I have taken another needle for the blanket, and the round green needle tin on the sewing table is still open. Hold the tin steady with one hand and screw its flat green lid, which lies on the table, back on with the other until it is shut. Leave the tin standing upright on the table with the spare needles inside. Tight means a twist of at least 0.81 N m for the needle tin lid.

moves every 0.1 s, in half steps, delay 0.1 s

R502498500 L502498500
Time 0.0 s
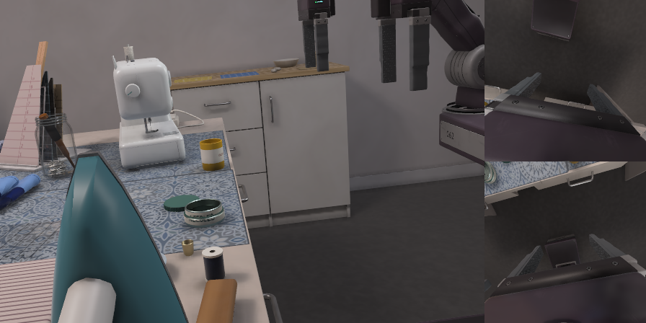C515 R540530524500600500491500600110e598481539 L564533448500600500509500400110e627470454

R495498495499498504500 L507508507504500497500
R483498488497498508500 L512524518511498491500
R463502477496494516500 L523544537525494481500
R438508463493490525484 L536564559538488471500
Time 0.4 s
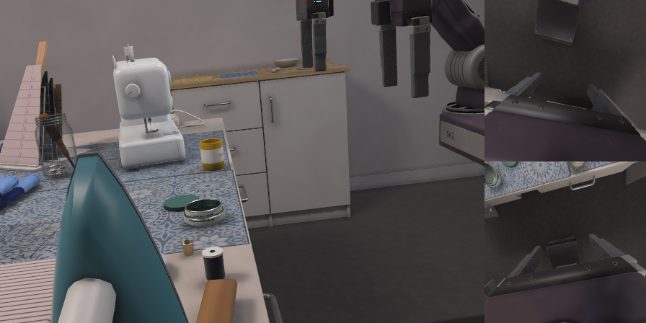C515 R535530522494600499489501599110e598481538 L567538452508599509511508401110e625471453

R418516449491488535500 L546572579551482462500
R405526441488488541500 L550568593562474458500
R398536436488488543500 L543552601568466457500
R394542435488488545500 L531534599570460457500
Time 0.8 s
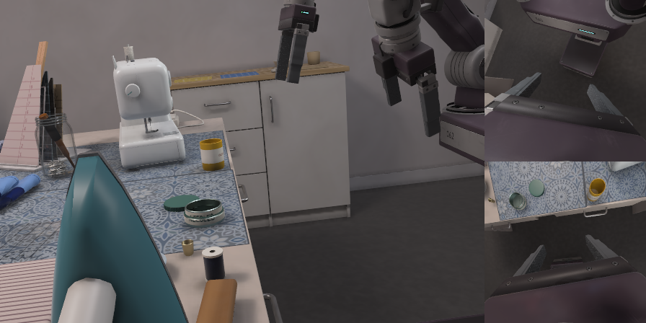C515 R518535512472596492481503598094e597482536 L575551468528584546531537413110e617474450

R392548433488486547500 L514516589568452459500
R394552435488488547500 L494502576566446460500
R397554438486490547500 L474496557564440462500
R401554438486490545500 L455494536560434462500
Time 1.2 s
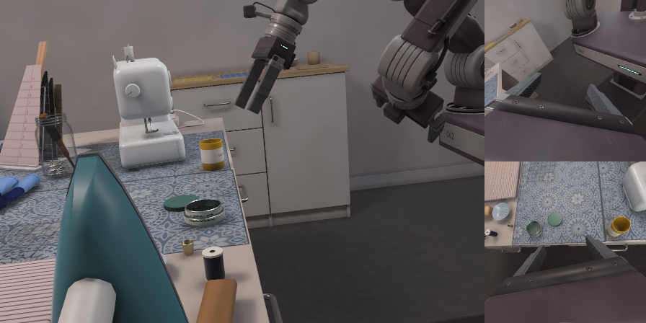C515 R495546498446582481471503596094e593486533 L577554486523542588571555455110e607481442

R409554443488492543500 L440498514553430463500
R416552448491492539500 L430506493547428462500
R427548456489494535500 L429518470542426461500
R438544463490496529500 L432532453535426462500
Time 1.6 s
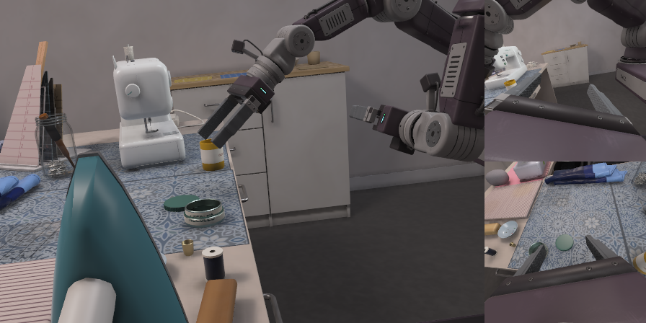C515 R474559486425560471465501594094e582500527 L561556487474502597592532524110e597494430

R451538471493498521500 L443542444527432465500
R463532477494498513500 L457546442520442468500
R478524485497498510500 L474540452513458476500
R491514493 L486530468508472483500
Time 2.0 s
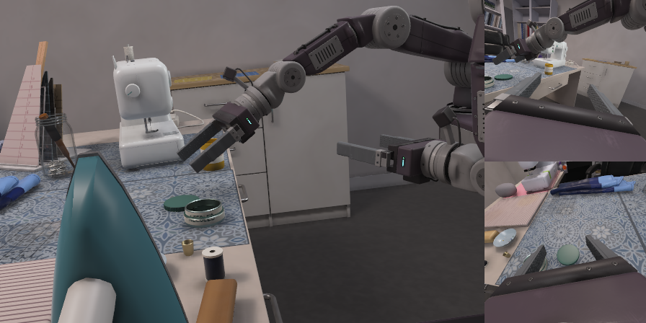C515 R465567481420551468463500593094e577512524 L551565475437498577577505563110e595503422

R498506498 L494516483503484490500
hold
hold
L502498502
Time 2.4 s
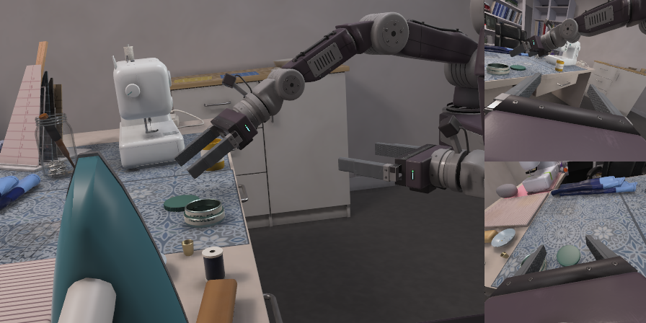C515 R465568480419550468463500593094e576514524 L550567473431500573573500569110e594504421

hold
hold
R504496503 L504496503
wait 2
R502498502
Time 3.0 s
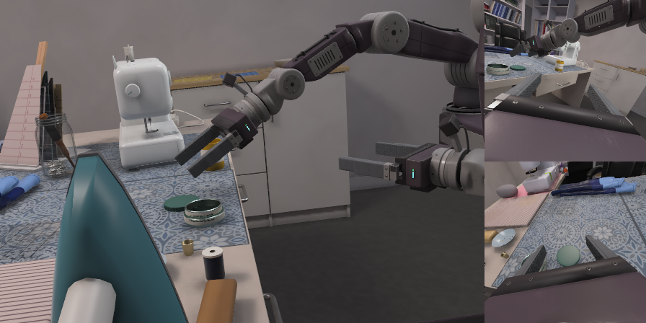C515 R465568480419550468463500593094e576513524 L551567473431500573573500569110e595504421

hold
R500502502
R496512497
R493526495
R489540492
R487548492
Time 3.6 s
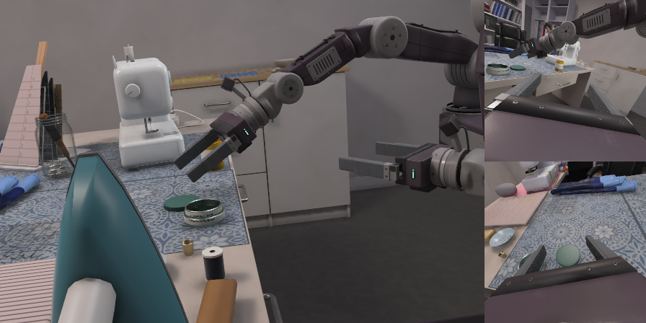C515 R463572480419550468463499593094e575520523 L551567473431500573573500569110e595504421

R489548492
R491542495 L502498502
R494530497
R498520500
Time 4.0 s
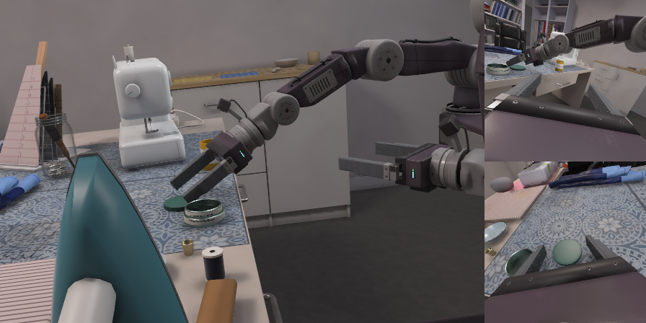C515 R461582478420550468463500593094e572531522 L551567473431500573573500569110e595504421

hold
hold
hold
R502498502500500500460
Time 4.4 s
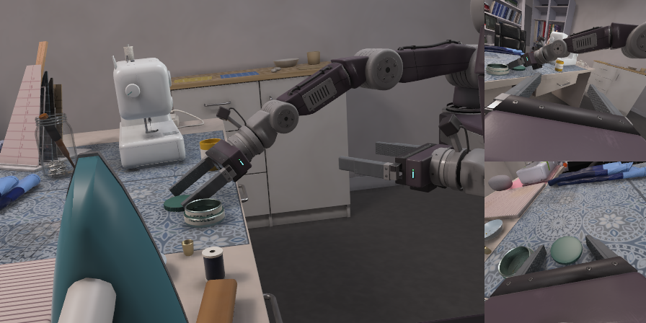C515 R460584478419550468463500593094e572532522 L551567473431500573573500569110e595504421

R502498502500500500460
R502498502500500500460
R504498501498500500460
R504498501498500500490
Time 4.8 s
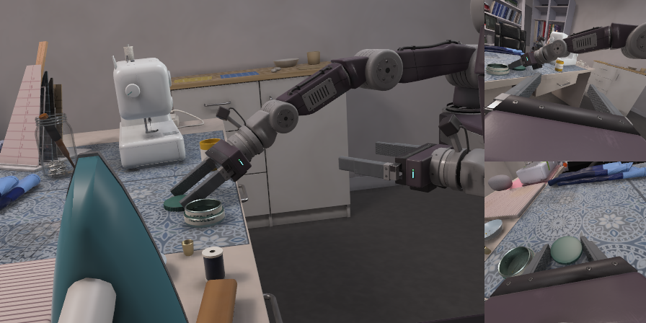C515 R460584478419550468463500593071e572532522 L551567473431500573573500569110e595504421

R502498502500500500490
R502498502500500500490
hold
hold
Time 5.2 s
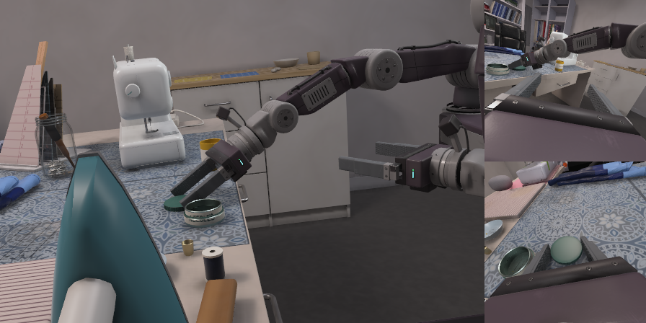C515 R460584478420550468463500593071e572532522 L551567473431500573573500569110e595504421

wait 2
R502482500
R502466500
R506454497
R512450487500498500500
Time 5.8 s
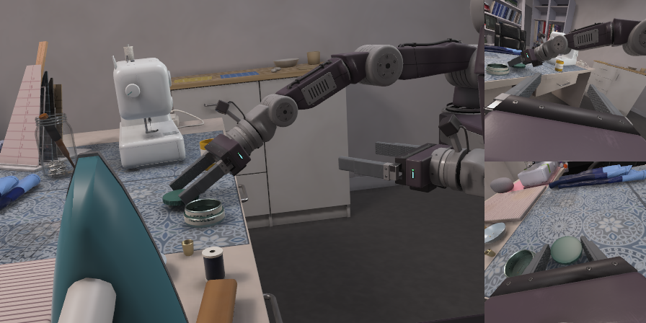C515 R461578477420550468463500593071e573528522 L551567473431500573573500569110e595504421

R525456465500492500500
R540472443500488500500
R548486430500488500500
R548494428500488500500
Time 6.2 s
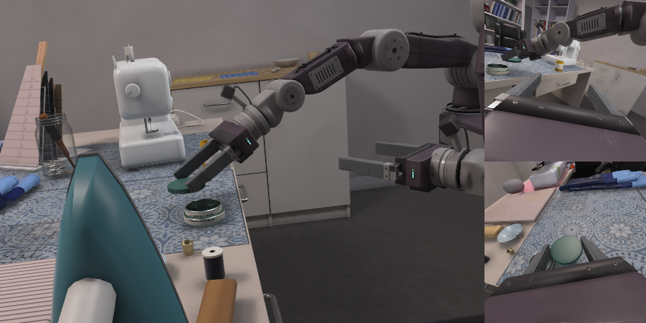C515 R466572468421550463458500591071e575522520 L551567473431500573573500569110e595504421

R541502437500488500500
R533506450500490500500
R522512469500494500500
R512514485
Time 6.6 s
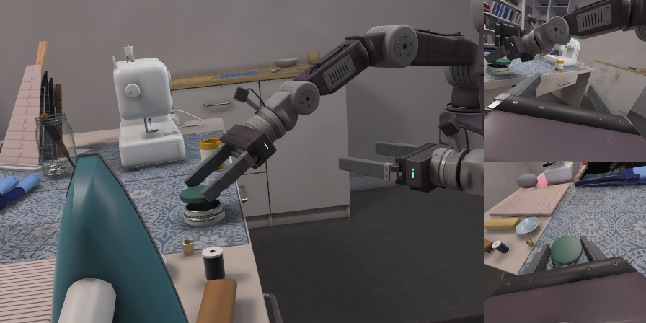C515 R473573456425550458451500587071e578520515 L551567473431500573573500569110e595504421

R505516495
R502514500
R502510502
R504504503
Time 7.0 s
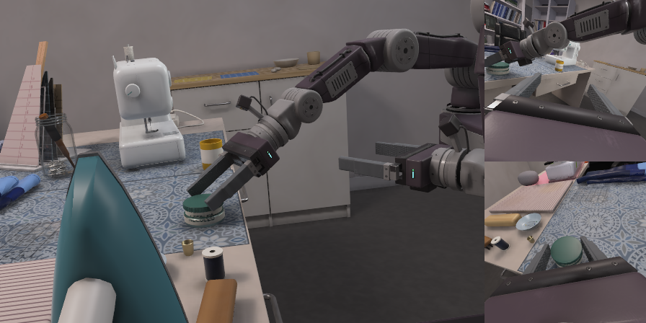C515 R474577455425550457451500587071e578522514 L551567473431500573573500569110e595504421

hold
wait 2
R502498502500500500513
hold
hold
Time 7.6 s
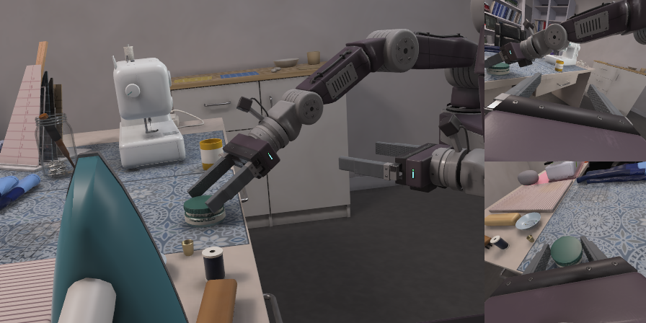C515 R474577455425550457451500587071e578523514 L551567473431500573573500569110e595504421

hold
R502504500500500498500
R502516500503500494500
R502524500503500492500
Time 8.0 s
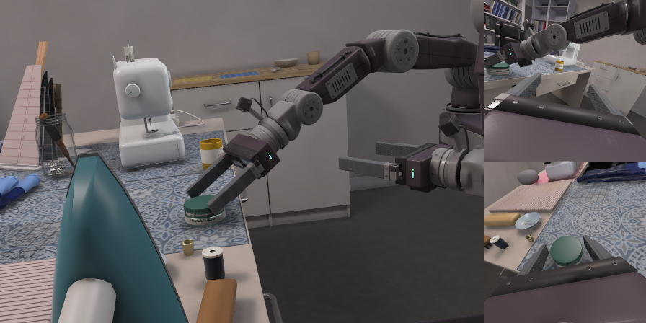C515 R474578455425551457451500587084e578523514 L551567473431500573573500569110e595504421

R502526502503500492500
R502520502503500494500
hold
hold
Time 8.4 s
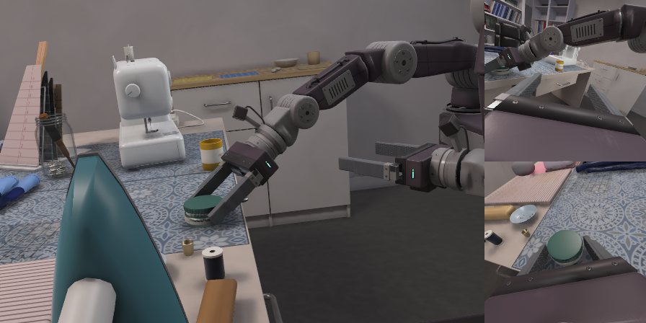C515 R474583455428556459451500587084e577529513 L551567473431500573573500569110e595504421

hold
R504498503500500500460
R504498503500500500460
R502496502500500500460
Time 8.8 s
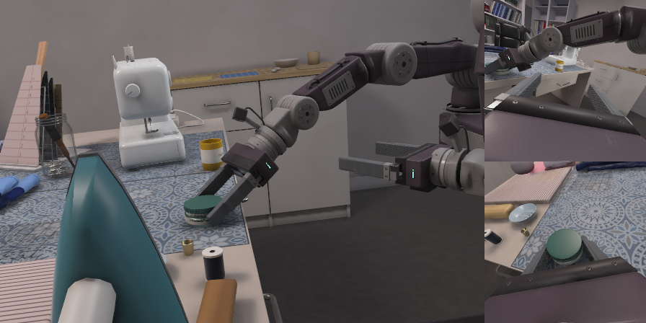C515 R474584455428556459451500587073e577529513 L551567473431500573573500569110e595504421

R502496502500500500490
R502498502500500502490
R502498502500500502490
hold
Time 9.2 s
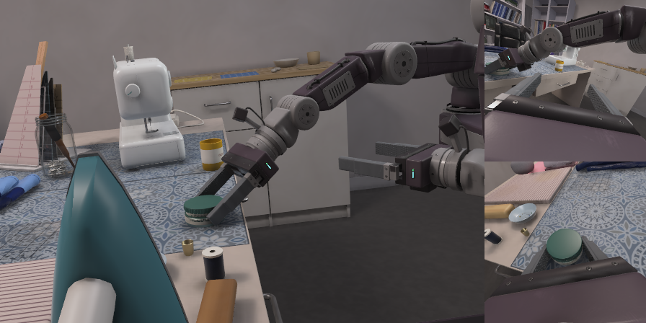C515 R474584455428556459451500587073e577529513 L551567473431500573573500569110e595504421

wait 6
R502482500
R504468503
R507456505
R511450508
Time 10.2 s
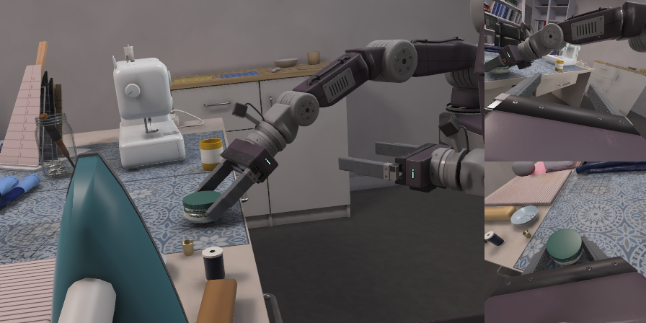C515 R474581455428556459451500587073e577527513 L551567473431500573573500569110e595504421

R530452518 L502500502
R552460531
R575472544 L502500502
R588484554 L500500502
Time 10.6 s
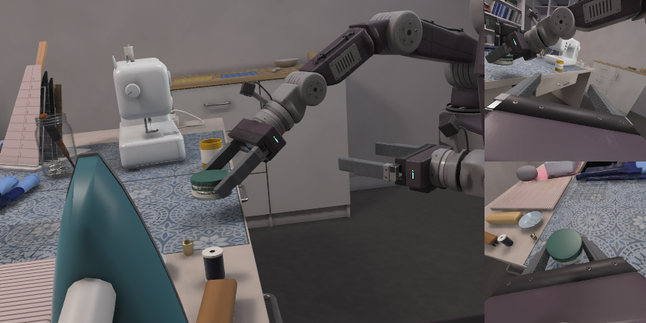C515 R482570459427555459450500587073e584505517 L551567473431500573573500569110e594504421

R595492557 L500502500
R595494557
R595492557
R595492557 L499500504
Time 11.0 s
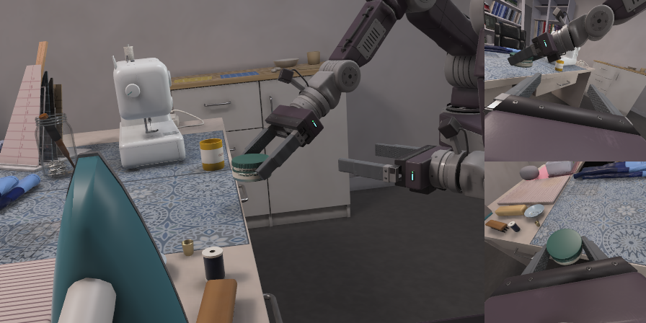C515 R502568471427555459450500587073e595488524 L550568473431500573573500569110e594505421

R595494557 L492502511500498498500
R592494555 L481502520
R584494552 L469500532
R575494544 L460498543
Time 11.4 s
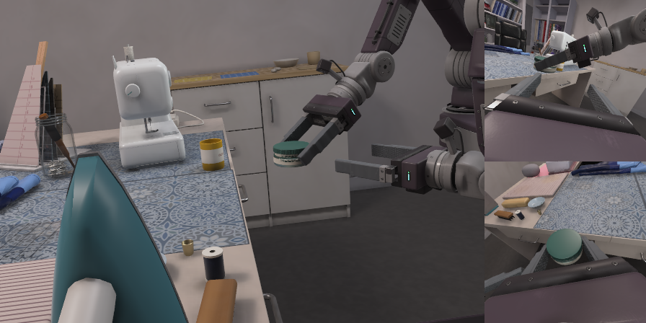C515 R520567481427555459451500587073e604480529 L548568475431500572572500569110e592505424

R554496533 L457498549
R536498521 L455498547
R519500511 L456500545
L460498543
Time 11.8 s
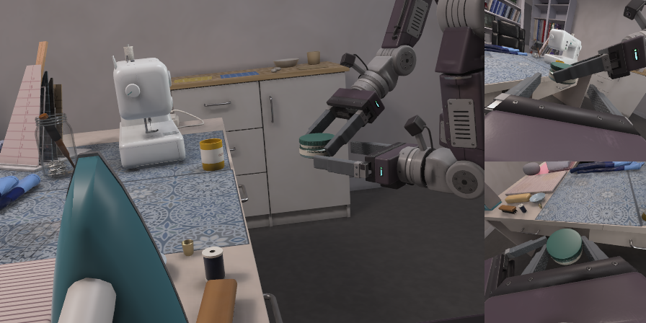C515 R533566488428556459451500587073e612474533 L538568486431500573573500569110e586505438

L469498536
L479498523
L490498511
hold
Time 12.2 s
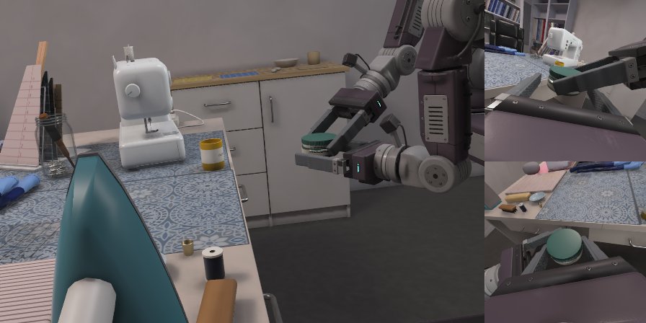C515 R533566488428556459451500587073e612474533 L532568492431500572572500569110e585505444

hold
L502498500500500502460
L502498502500500502460
L502498502500500500460
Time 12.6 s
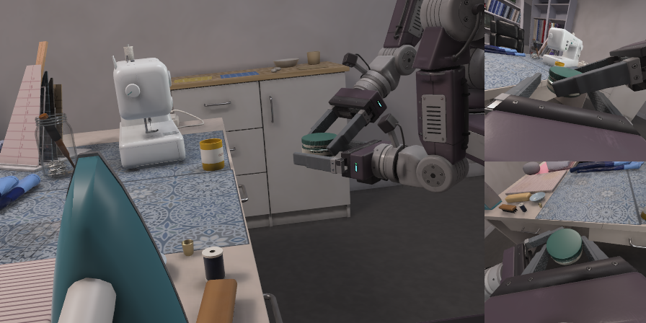C515 R533566488428556459451500587073e612474533 L532568492431500572572500569092e585505444

L502498500500500500460
L504498501500500500490
R500498500 L504500501500500500490
L502498502500500500490
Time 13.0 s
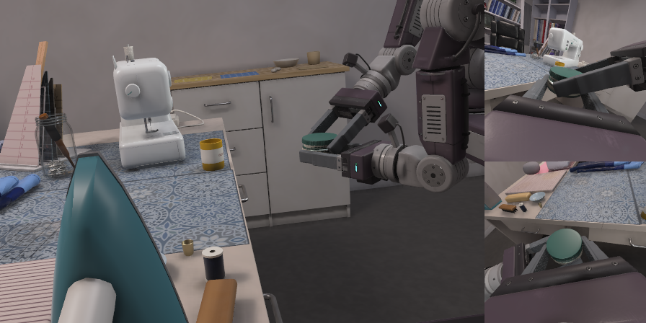C515 R533566488428556459450500587073e612474533 L531568492431500572572500569072e585505444

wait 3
R500498500500500500500
hold
hold
R500498500500500500519
hold
hold
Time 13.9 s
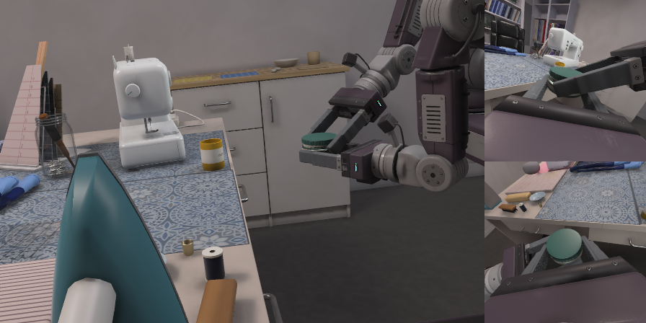C515 R533566488428556459450500587075e612474533 L531568492430500572572500570072e585505445

hold
R502496500
R504486501505500495500
R504474503510500485500
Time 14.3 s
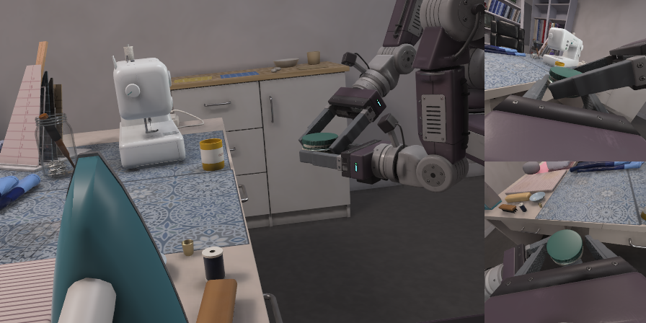C515 R533566488428557459450500587092e612474533 L531568492431500572572500569072e585505445

R504466503523492477500
R504468503538482473500
R504480503554462477500
R504492501561442482500
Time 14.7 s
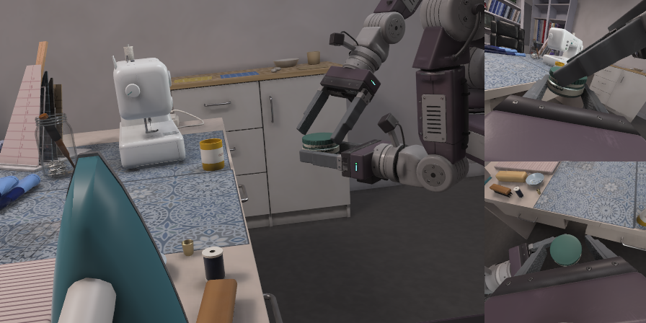C515 R533559489443575468442490581092e618472537 L532568492431500572572500569072e585505445

R504498501563426482500
R502500502563414480500
R502502502560406476500
R502502500552402473500
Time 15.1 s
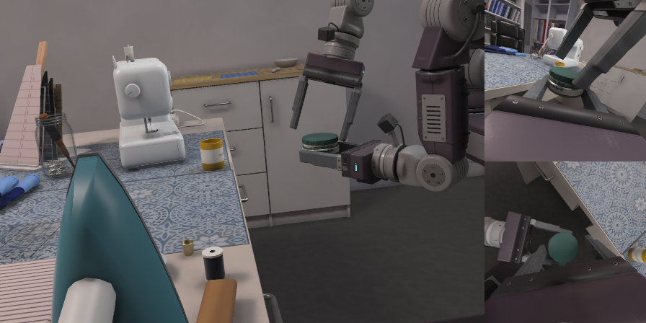C515 R533559488470594482407476526092e609476532 L531568492430500572572500570072e585505445

R504504501540400473500
R506506503529398476500
R505510505520398483500
R505512505511398491500
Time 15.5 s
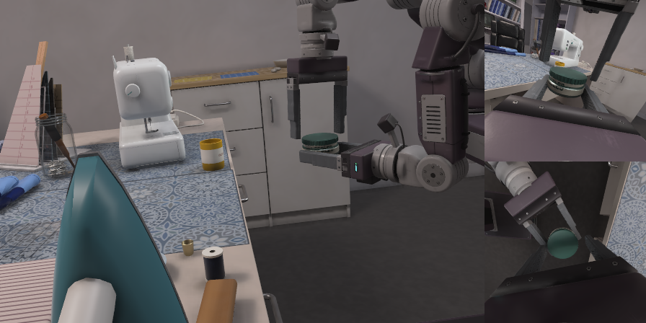C515 R534560489497600498413496450092e593491522 L531568492430500572572500570072e585505445

R506512503504402497500
R506510503500410500500
R504506503500434500500
R504502503500464500460
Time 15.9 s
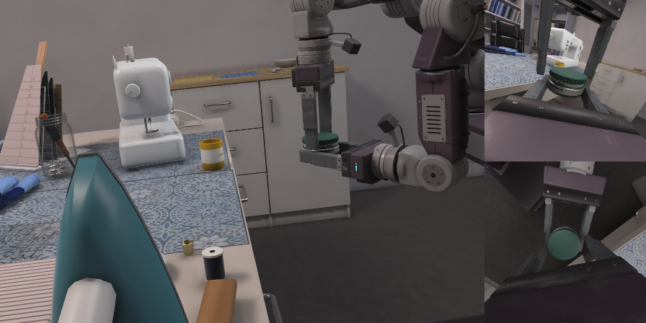C515 R534562489500600500465500406092e590495520 L532568492431500572572500569072e585505445

R502500500500486502460
R502500500498498502460
R502498500498500500490
R500498500500500500490
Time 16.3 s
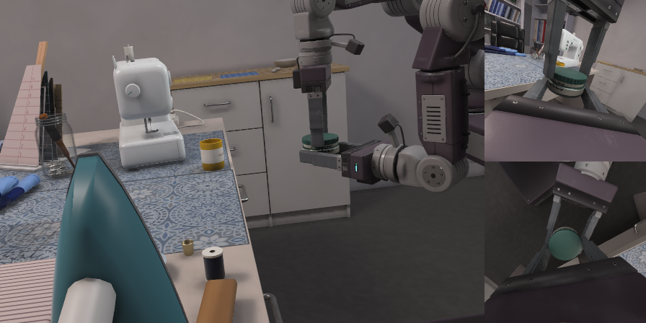C515 R535563489500600500475500403072e590494521 L531568492431500572572500569072e585505444

R500498500500500500490
hold
hold
R502498500
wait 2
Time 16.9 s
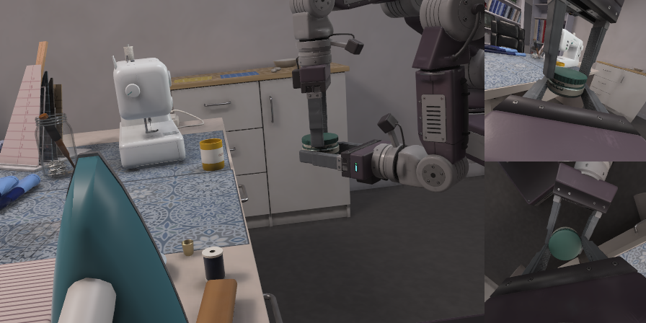C515 R535563489500600501475501403072e590495521 L531568492430500572572500570072e585505444

R502498500498532502500
R502498500498566502500
R500498500500590500500
R500500500500604500500
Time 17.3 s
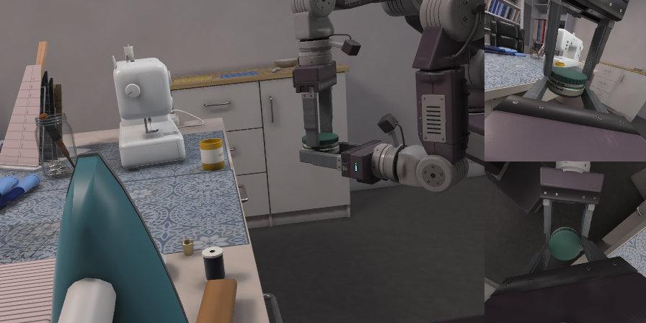C515 R535563489500600500446500416072e590494521 L531568492431500572572500569072e585505444

R500500500500612502500
R502498500500612502500
R502498500500612502500
R500500500498612502500
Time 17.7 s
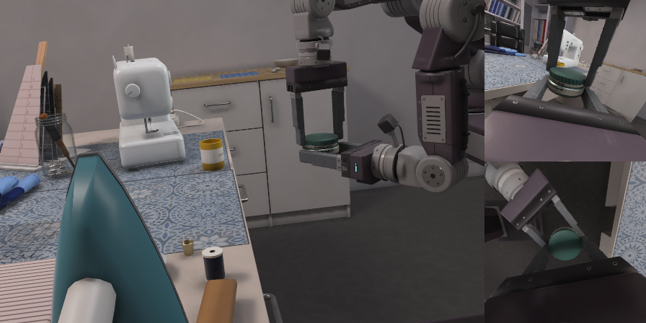C515 R535563489500600501402500481072e590495521 L531568492431500572572500569072e585505444

R500500500498612502500
R500498500500614500500
R500498500500614500500
R500500500500612502500
